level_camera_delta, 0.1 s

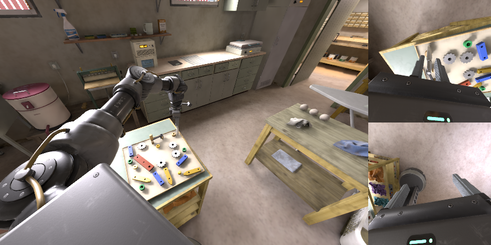R 613 345 -25, 0 100 0, 82 0 -57, 110. L -47 575 651, 0 100 -1, 2 -1 -100, 27. Base. Head 35 41. Camera 1510, 0 66 75, 100 0 0

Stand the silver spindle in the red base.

R500500499 L500520500500500500500 B500500500
